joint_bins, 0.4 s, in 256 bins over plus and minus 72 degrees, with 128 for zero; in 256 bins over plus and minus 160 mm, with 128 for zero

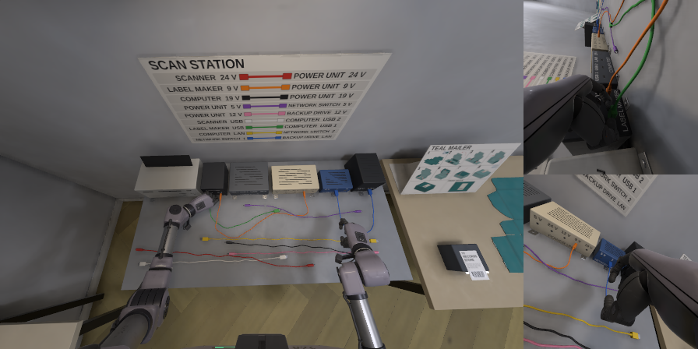R joints -38 13 125 -7 -46 26, 290 -334 166, 9 -2 -100, 98 -19 10, 13, tips 16 27 108, 23 66 110, 5 44 74, -11 40 66, -27 38 59. L joints 1 16 73 83 -44 -138, 490 272 38, 72 1 -69, -15 98 -14, 4, tips 16 -32 108, 22 -58 109, 5 -45 62, -12 -43 56, -28 -40 51. Torso joints 604. Base. Head 0 66. Camera 218 0 934, 41 0 -91, 0 -100 0

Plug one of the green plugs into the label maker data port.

128 128 128 128 128 128 34 128 128 128 128 128 128 128 128 128 128 128 128 128 128 128 126 129 127 136 130 119 0 128 128 128 128 128 128 128 128 128 128 128 128 128 128 128 128 128 128 128 128 128
